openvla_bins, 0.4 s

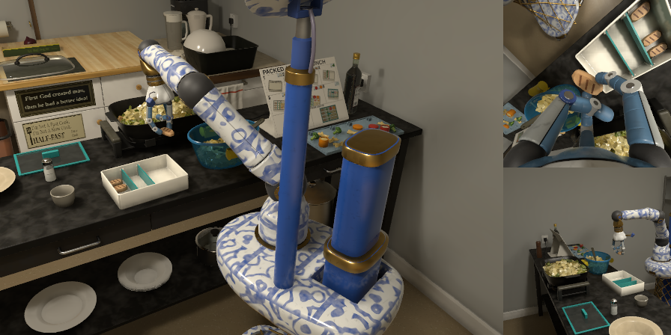R -281 -130 1495, 13 91 40, -80 -14 59, 33, tips 0 29 103, 20 11 148, -19 10 148. Base. Camera 1690, 2 -87 -50

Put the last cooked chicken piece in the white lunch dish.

128 128 128 128 128 128 34 128 128 128 128 128 128 128 128 128 122 158 146
